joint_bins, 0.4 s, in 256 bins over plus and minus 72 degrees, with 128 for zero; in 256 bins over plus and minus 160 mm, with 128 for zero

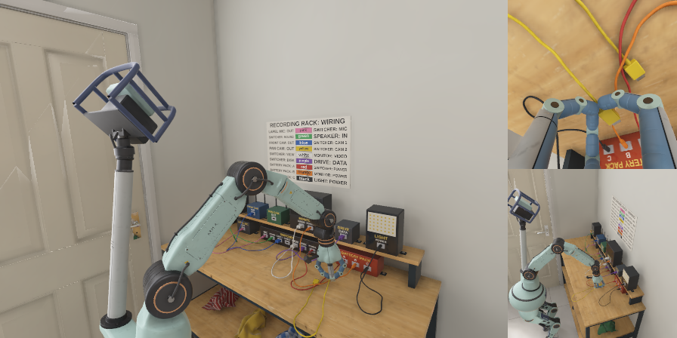R joints 20 30 90 0 43 -49, 519 -211 48, 11 -11 -99, 86 50 4, 5, tips 0 2 132, 15 9 132, -11 6 131. Torso joints 233. Base. Camera -325 -626 628, 72 68 -15, 68 -73 -5

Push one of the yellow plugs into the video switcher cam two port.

134 111 139 141 132 119 0 128 125 130 132 130 131 125 130 130 128 128 128 128
